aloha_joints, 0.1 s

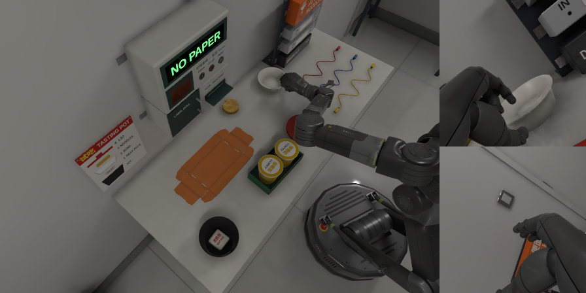R joints 110 38 -55 115 -136 86 -24, 509 -95 623, 69 72 1, 71 -68 -18, 96, tips 15 -12 123, 21 106 124, 4 106 125, -13 107 122, -28 104 102. L joints 73 29 -101 82 -8 -74 110, 667 198 52, 59 22 -78, -73 -27 -63, 23, tips 15 -20 124, 15 -73 126, 6 -43 74, -10 -40 66, -21 -39 59. Torso joints 254. Base. Camera -75 881 1124, 46 -21 -87, -42 -91 0
[1.280, 0.509, -1.763, 1.431, -0.135, -1.291, 1.924, 0.24, 0.015, -0.020, 0.124, 0.015, -0.073, 0.126, 0.006, -0.043, 0.074, -0.010, -0.040, 0.066, -0.021, -0.039, 0.059, 1.922, 0.666, -0.962, 2.012, -2.368, 1.501, -0.415, 1.00, 0.015, -0.012, 0.123, 0.021, 0.106, 0.124, 0.004, 0.106, 0.125, -0.013, 0.107, 0.122, -0.028, 0.104, 0.102, 0.254, 0.000, 0.000, 0.000]

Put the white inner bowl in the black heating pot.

[1.266, 0.495, -1.761, 1.381, -0.149, -1.258, 1.937, 0.13, 0.015, -0.021, 0.124, 0.015, -0.072, 0.126, 0.006, -0.043, 0.075, -0.010, -0.040, 0.067, -0.021, -0.039, 0.060, 1.923, 0.667, -0.962, 2.013, -2.367, 1.501, -0.415, 1.00, 0.015, -0.012, 0.123, 0.021, 0.106, 0.124, 0.004, 0.106, 0.125, -0.013, 0.107, 0.122, -0.028, 0.104, 0.102, 0.254, 0.000, 0.000, 0.000]
